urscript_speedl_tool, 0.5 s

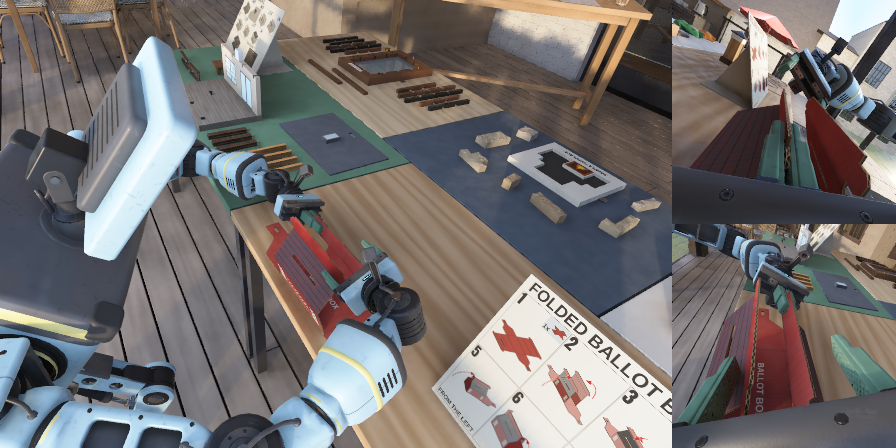R 70 618 618, -38 31 87, 76 -43 48, 90. L 14 646 749, 56 -8 -83, -80 -30 -51, 3. Base. Camera 1587, 5 64 76, 100 -8 0

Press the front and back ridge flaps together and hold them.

speedl(in_tool([-0.020, 0.008, 0.006, 0.16, 0.00, 0.41]), a=5) # right
rq_move(73) # right
speedl(in_tool([0.011, 0.009, 0.001, -0.03, -0.01, 0.32]), a=5) # left
rq_move(254) # left
set_base([0.000, 0.000, 0.000])
